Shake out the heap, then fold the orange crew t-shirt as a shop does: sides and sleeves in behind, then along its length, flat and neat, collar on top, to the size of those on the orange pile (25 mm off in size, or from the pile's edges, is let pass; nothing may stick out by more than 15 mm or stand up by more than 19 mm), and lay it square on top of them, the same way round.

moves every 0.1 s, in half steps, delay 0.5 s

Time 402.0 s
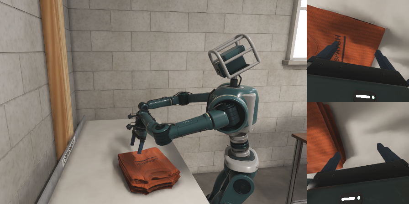C513 R473649608486599496459498591110e551585634 L471647557477597492459498591110e508595489

R574452496e542472551 L501526497
R579450496 L500522500
R579452496 L502522499
R579452496 L501524497
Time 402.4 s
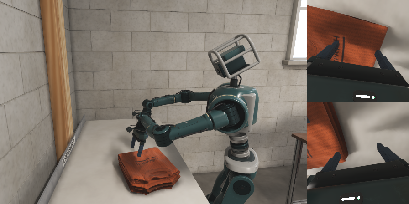C513 R482643608484599495462499592110e557583644 L471652557477597492462498592110e508597489

R577450497 L499524498
R579450496 L499522498
R579450496 L502520499
R579452496 L500514500
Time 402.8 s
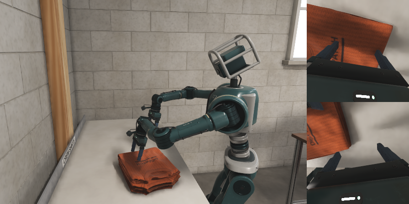C513 R497633607483598494464499593110e567578656 L471658557477597493463498593110e509600489

R572454497e538472521
R547472499
R518490500
L500502500
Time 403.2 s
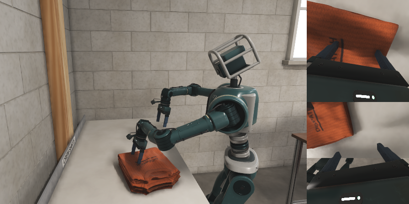C513 R513623606483598494464499593110e576574663 L471663556477597493463498593110e510602489

hold
hold
hold
L500482500
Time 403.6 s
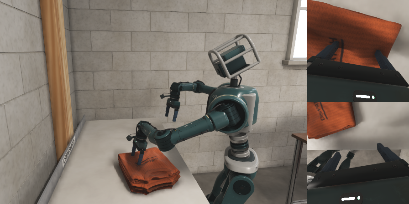C513 R527614606483598494464499593110e584569668 L472664556477597493463498593110e510603490

L500464500
L500454500
L496458497e491476496
L469472491
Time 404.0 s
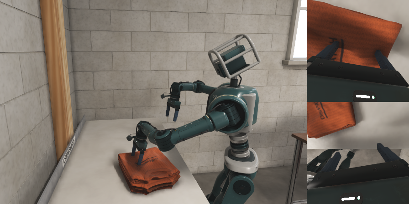C513 R528614606484598494464500593110e584569668 L472664556477597493463498593110e510603490

L443488484
L429498480
L435502482
L460510487
